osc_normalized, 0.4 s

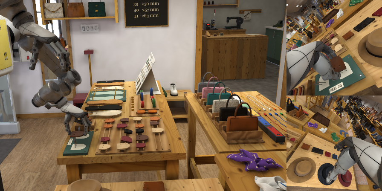R 528 -241 1337, 0 0 -100, 100 0 0, 104, tips 9 -10 133, 25 112 135, 7 113 135, -11 113 131. L 438 85 950, 0 0 -100, -96 -26 0, 58, tips 12 -13 134, 26 -88 136, 7 -87 135, -11 -46 60. Base. Camera 1045 -1108 1521, -22 93 -29, 97 22 -3

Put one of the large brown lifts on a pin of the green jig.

[0.001, 0.002, 0.000, 0.000, 0.000, 0.000, -1.00, 0.000, 0.000, 0.000, 0.000, 0.000, 0.000, 0.000, 0.000, 0.000, 0.000, 0.000, 0.000, -0.002, -0.005, -0.015, 0.000, 0.000, 0.000, 0.16, 0.000, 0.000, 0.000, 0.000, 0.000, 0.000, 0.000, 0.000, 0.000, 0.000, 0.000, 0.000, 0.000, 0.000, 0.000]
